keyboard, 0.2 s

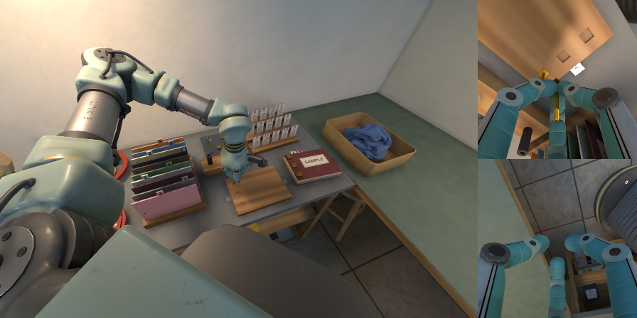R 583 382 -228, 0 100 0, -89 0 46, 22, tips 0 -19 147, 16 9 146, -16 9 146. L -13 519 375, 0 100 0, 12 0 -99, 0, tips 0 8 146, 8 -4 146, -7 -4 146. Base. Head 28 48. Camera 623, 0 75 66, 100 0 0

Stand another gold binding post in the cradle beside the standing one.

L> d4 f28 s6 x1
